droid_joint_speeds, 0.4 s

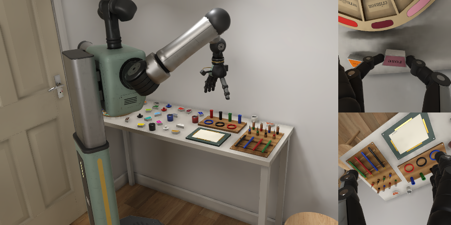R joints 128 23 -120 104 -68 30 78, 519 -113 271, 0 0 -100, 0 100 0, 126, tips 0 -75 145, 23 74 147, 0 74 147, -23 74 147. L joints 70 95 -94 78 -54 9 -2, 371 717 43, 22 1 -98, -21 98 -3, 36, tips 0 28 145, 23 -96 135, 0 -25 147, -23 -95 135. Torso joints 721. Base. Camera -399 -1347 797, 43 82 -38, 88 -48 -6

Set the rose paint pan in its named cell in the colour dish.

[-0.01, -0.01, 0.00, -0.01, 0.00, 0.00, -0.01, 0.00, 0.000, 0.000, 0.000, 0.000, 0.000, 0.000, 0.000, 0.000, 0.000, 0.000, 0.000, 0.000, 0.23, 0.46, -0.26, 0.66, 0.01, -0.49, 1.46, 0.84, 0.000, -0.003, 0.000, 0.000, 0.018, 0.011, 0.000, 0.002, -0.001, 0.000, 0.012, 0.007, 0.001, 0.000, 0.000, 0.000]
